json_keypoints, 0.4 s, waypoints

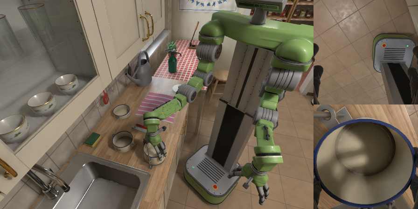R 578 -130 77, -1 0 -100, -1 100 0, 126, tips 19 -74 146, 18 69 148, -18 70 147, -18 -72 146. L 414 330 136, 0 0 -100, 0 -100 0, 126, tips 18 74 147, 18 -74 147, -18 -74 147, -18 74 147. Base. Camera 910 357 940, -45 -60 -66, -77 64 -5
{"right": {"points": [579.0, -129.3, 197.4, 579.0, -202.7, 77.6, 577.0, -56.6, 77.3], "thumb": [18.8, -73.9, 146.0], "index": [18.4, 68.5, 147.7], "middle": [-18.4, 69.9, 147.0], "ring": [-18.4, -71.8, 146.3]}, "left": {"points": [414.6, 330.3, 256.0, 414.5, 257.2, 136.0, 414.5, 403.3, 136.0], "thumb": [18.4, 74.0, 146.6], "index": [18.4, -74.1, 146.5], "middle": [-18.4, -74.1, 146.5], "ring": [-18.4, 74.1, 146.5]}, "base": [0.0, 0.0, 0.000]}

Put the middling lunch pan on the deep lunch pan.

{"right": {"points": [580.7, -140.2, 239.8, 580.0, -213.6, 120.0, 579.1, -67.5, 119.6], "thumb": [18.8, -85.4, 140.0], "index": [18.4, 84.1, 140.8], "middle": [-18.4, 84.6, 140.1], "ring": [-18.4, -84.8, 140.1]}, "left": {"points": [414.7, 330.1, 256.0, 414.7, 257.1, 136.0, 414.8, 403.2, 136.0]}, "base": [0.1, 0.0, 0.001]}
